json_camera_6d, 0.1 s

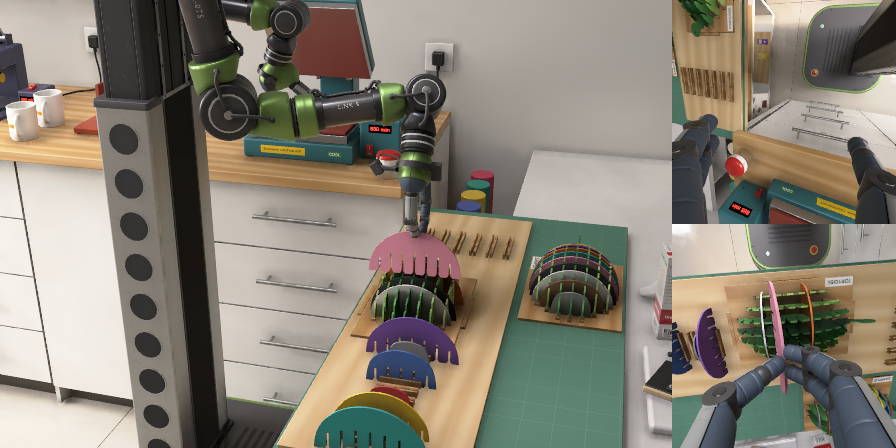R 145 8 1638, 4 89 46, 28 -45 84, 0, tips 0 -6 144, 12 8 147, -12 8 147. L -91 -222 2006, 31 90 30, -90 19 38, 126, tips 0 75 145, 12 -74 147, -12 -74 147. Base. Camera 859, -2 -92 -40
{"right": {"position": [0.145, 0.008, 1.638], "rotation": [-0.958, -0.095, 0.271, 0.284, -0.454, 0.844], "gripper": 0.000, "thumb": [0.000, -0.006, 0.144], "index": [0.012, 0.008, 0.147], "middle": [-0.012, 0.008, 0.147]}, "left": {"position": [-0.091, -0.222, 2.006], "rotation": [-0.291, 0.388, -0.874, -0.905, 0.185, 0.383], "gripper": 0.126, "thumb": [0.000, 0.075, 0.145], "index": [0.012, -0.074, 0.147], "middle": [-0.012, -0.074, 0.147]}, "base": [0.000, 0.000, 0.000]}

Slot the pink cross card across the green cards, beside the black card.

{"right": {"position": [0.147, 0.002, 1.651], "rotation": [-0.958, -0.099, 0.269, 0.284, -0.464, 0.839], "gripper": 0.000, "thumb": [0.000, 0.010, 0.136], "index": [0.012, -0.008, 0.139], "middle": [-0.012, -0.008, 0.139]}, "left": {"position": [-0.091, -0.222, 2.006], "rotation": [-0.291, 0.387, -0.875, -0.905, 0.186, 0.384], "gripper": 0.126, "thumb": [0.000, 0.075, 0.145], "index": [0.012, -0.074, 0.147], "middle": [-0.012, -0.074, 0.147]}, "base": [0.000, 0.000, 0.000]}
